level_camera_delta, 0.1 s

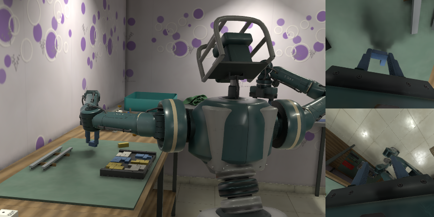R 450 278 1581, 0 100 -1, 77 0 -64, 57. L -315 443 1636, 0 100 0, -85 0 52, 41. Base. Camera 499, 1 17 99, 100 -3 0

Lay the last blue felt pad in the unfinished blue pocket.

R500500500 L517489494500522501497 B500500500
